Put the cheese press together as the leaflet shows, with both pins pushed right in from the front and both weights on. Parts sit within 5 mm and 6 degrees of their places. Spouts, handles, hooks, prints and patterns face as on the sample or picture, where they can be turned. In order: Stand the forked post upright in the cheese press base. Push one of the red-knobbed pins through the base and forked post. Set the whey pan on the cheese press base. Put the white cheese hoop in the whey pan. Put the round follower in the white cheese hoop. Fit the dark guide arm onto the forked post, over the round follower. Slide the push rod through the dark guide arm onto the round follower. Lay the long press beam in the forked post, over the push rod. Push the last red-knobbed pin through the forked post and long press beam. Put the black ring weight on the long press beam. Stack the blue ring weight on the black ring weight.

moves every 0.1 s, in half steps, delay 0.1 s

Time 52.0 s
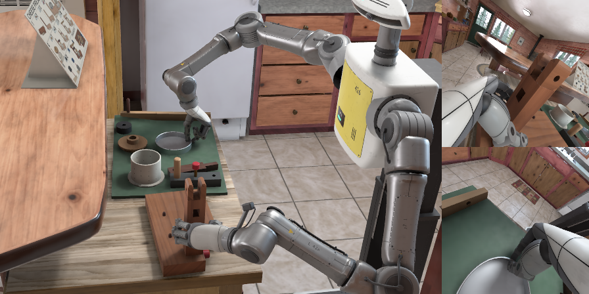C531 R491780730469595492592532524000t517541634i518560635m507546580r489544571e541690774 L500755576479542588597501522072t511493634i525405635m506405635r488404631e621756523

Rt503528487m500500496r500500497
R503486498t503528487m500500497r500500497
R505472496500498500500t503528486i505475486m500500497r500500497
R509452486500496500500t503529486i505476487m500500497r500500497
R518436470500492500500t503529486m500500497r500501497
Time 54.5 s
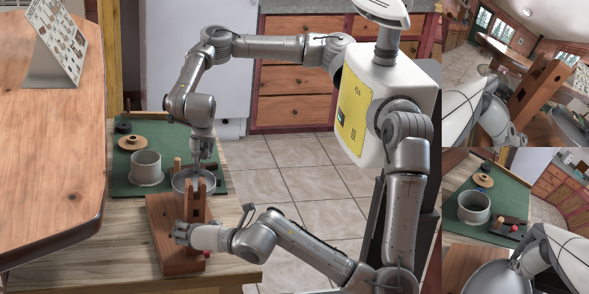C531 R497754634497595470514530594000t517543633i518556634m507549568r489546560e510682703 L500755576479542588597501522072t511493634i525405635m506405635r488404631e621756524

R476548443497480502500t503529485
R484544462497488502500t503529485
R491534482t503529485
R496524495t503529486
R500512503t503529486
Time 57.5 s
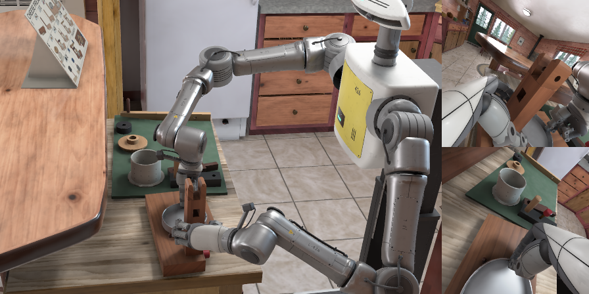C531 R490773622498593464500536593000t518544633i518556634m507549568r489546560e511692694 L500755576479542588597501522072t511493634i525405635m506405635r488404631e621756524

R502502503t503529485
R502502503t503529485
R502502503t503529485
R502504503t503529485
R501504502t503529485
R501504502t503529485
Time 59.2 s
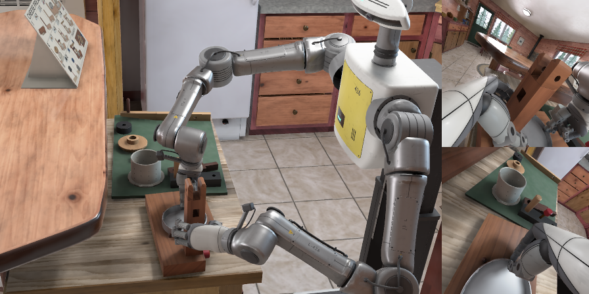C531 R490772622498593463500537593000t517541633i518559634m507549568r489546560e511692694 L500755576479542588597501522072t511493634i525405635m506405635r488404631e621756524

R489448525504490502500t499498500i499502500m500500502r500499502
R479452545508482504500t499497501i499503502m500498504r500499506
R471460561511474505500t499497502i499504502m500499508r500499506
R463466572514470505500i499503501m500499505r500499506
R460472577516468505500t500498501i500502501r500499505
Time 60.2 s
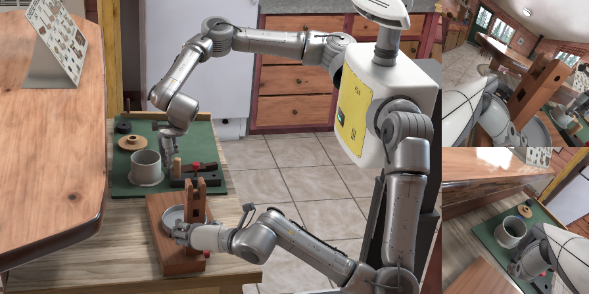C531 R474755651503598482459517589004t516536634i517565635m507547576r489543571e511674713 L500755576479542588597501522072t511493634i525405635m506405635r488404631e621756523

R452494573515468507500m499500502
R451496568515468507500m500500502
R453502557514472505500m500500502
R456506545511480505500
R464510529507488502500
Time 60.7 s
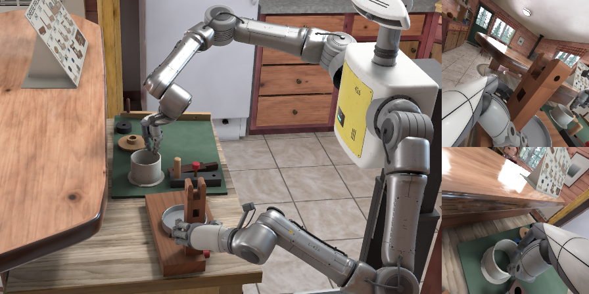C531 R461754669502600496434504575004t516536634i517565635m507547579r489543571e513669723 L500755576479542588597501522072t511493634i525405635m506405635r488404631e621756523

R475510513502494503500
R488508504
hold
hold
hold
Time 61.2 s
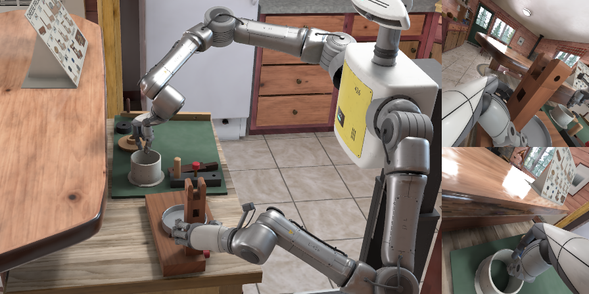C531 R455757673500600500430500571004t516536634i517565635m507547580r489543571e513670724 L500755576479542588597501522072t511493634i525405635m506405635r488404631e621756523

hold
hold
Rt499495501i500507502m500500504r500500501
Rt497481503i500521504m499502521r500498514
Rt495467502i502533502m498523545r498511542
Rt494463498i504533499m497558549r497541557
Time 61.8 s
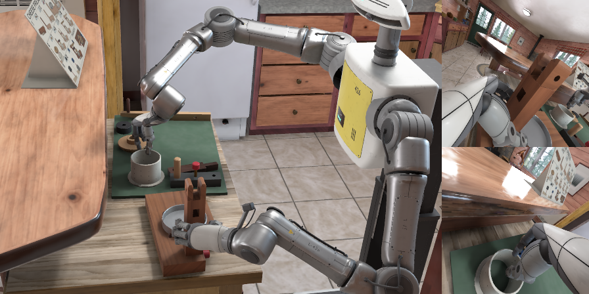C531 R455757673500600499430500571021t514525637i517579639m506547593r489541579e513670724 L500755576479542588597501522072t511493634i525405635m506405635r488404631e621756523

Rt496471496i506527496m501556533r498568544
Ri506516496m502538510r499560519
Rm502519500r502527502
Ri502503499r502511498
R501500502
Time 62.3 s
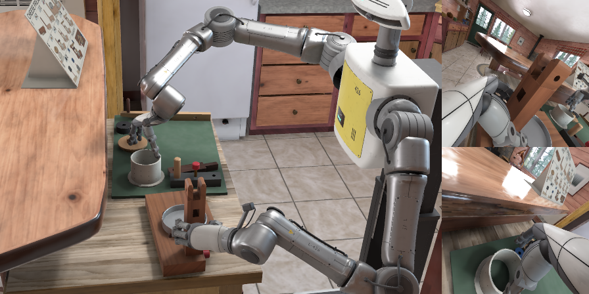C531 R455757673500600499430500571102t509491633i524608636m506609635r488608632e513670724 L500755576479542588597501522072t511493634i525405635m506405635r488404631e621756523

R504510502
R504524502r500502500
R504540502502502499500
R502550503
R501544502
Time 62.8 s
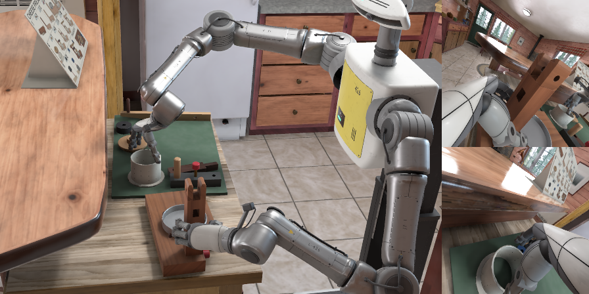C531 R455763673501600500431500572104t509490633i524610636m506613635r489613631e512673723 L500755576479542588597501522072t511493634i525405635m506405635r488404631e621756523

R501528502
R504512502
hold
hold
Ri500502499
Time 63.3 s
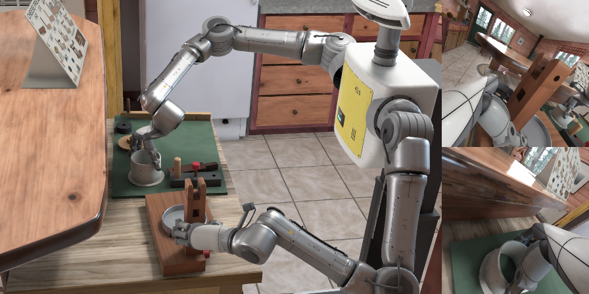C531 R455768673500600500431500572104t509489633i525611635m506613635r489613631e512678721 L500755576479542588597501522072t511493634i525405635m506405635r488404631e621756523

hold
Ri500503499
Rt500503501i500502499m500496500r500496500
Rm500493500r500493500
Rm500490500r500490500
Rt500501500m500489500r500490500
Rt500507502i500498501m500499501r500498500
Rt500522504i500491502m500498500
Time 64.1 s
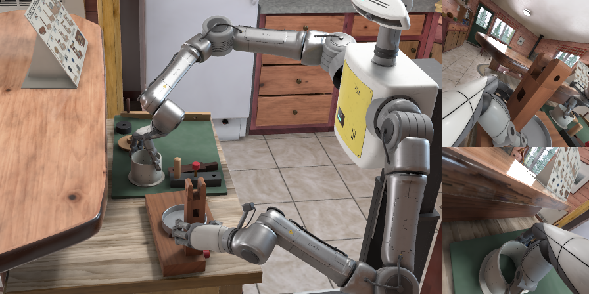C531 R455768673500600500431500572102t509489633i524610636m506603635r489602631e512678722 L500755576479542588597501522072t511493634i525405635m506405635r488404631e621756523

Rt501536504i499485503m500495500
Rt500537503i499482503m500489500
R501494502t500534502i499480503m500485500
R501482502t500533501i499479503m500484500r500497500
R503462500498498501500t499532501i499480503
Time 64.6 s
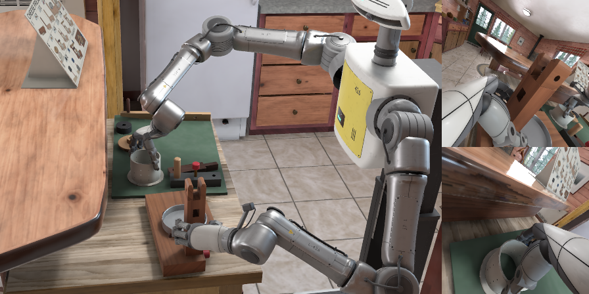C531 R455767673500600500431500572093t510497635i525607636m506606635r489604631e512677722 L500755576479542588597501522072t511493634i525405635m506405635r488404631e621756523

R505438496498492501500t499533501
R511418487500484500500t499533501r500494501
R517404475500476500500t499533501
R525404459500470500500t499533501
R533412446500466500500t499533501
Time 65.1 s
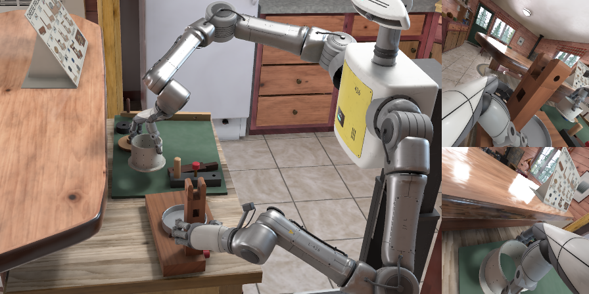C531 R457749669500600500421500562093t510497635i526606637m507606635r488602632e513667725 L500755576479542588597501522072t511493634i525405635m506405635r488404631e621756523

R539426434500466500500t499533501i498482502r501496500
R545440422500466500500t498533501
R549454414500466500500t498533501i498483502
R549466412500466500500t498534501i498485502
R553478409500466500500t498534501
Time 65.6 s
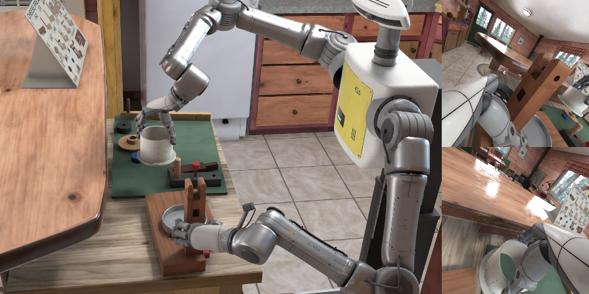C531 R468733649499600500406499535092t510497635i525604637m507605636r489602631e515656722 L500755576479542588597501522072t511493634i525405635m506405635r488404631e621756523

R554486408499466498500t498534501
R554498408499466498500t498534501
R551508408498466501500t498533501
R551518411498466501500t498533501
R550528413500466500500t497533501
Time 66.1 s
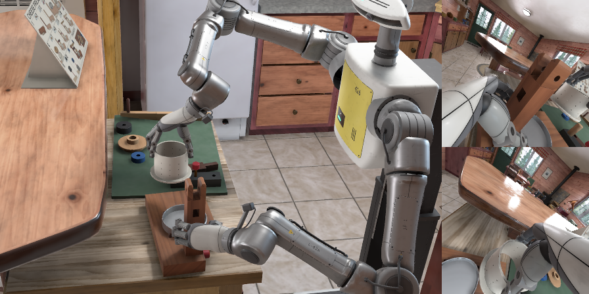C531 R481733624499600500400499504092t510497635i525605637m507605636r489602631e513655708 L500755576479542588597501522072t511493634i525405635m506405635r488404631e621756523

R546542421497468500500t497533501
R541556430497468500500t497533501
R531562448497474500500t497533501
R519560469498484501500t497533501
R511548487498492501500t497533501
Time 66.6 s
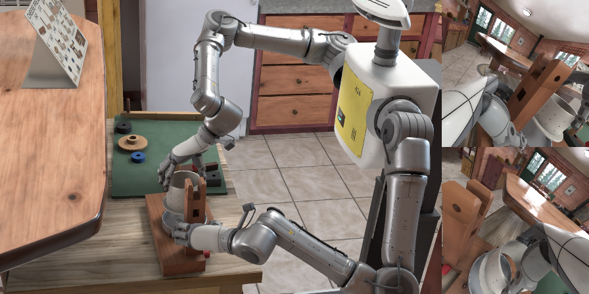C531 R491746605500600500403499477092t510497635i525605637m507605636r489602631e512663694 L500755576479542588597501522072t511493634i525405635m506405635r488404631e621756524

R506534498t497533501
R502518503t496533501
Rt496533501i499485502r501495500
Rt496533501
Rt496533501
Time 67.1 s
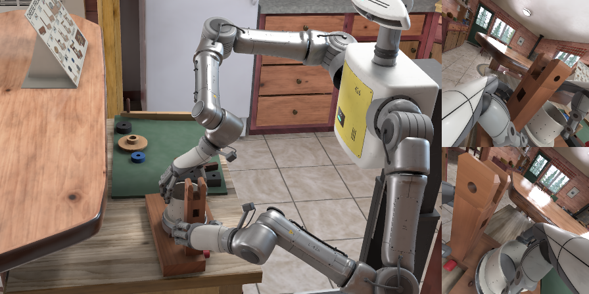C531 R492753604499600499403499475092t510497635i525604637m507605636r489602631e511668692 L500755576479542588597501522072t511493634i525405635m506405635r488404631e621756524

Rt496533501r501497500
R501500502t496533501
R503504500t496533501
R503506500503500500500t496533501r500496501
R503508500t495533501
R504508502501500502500t495533501r500495501
R502508503t495533501r501496500
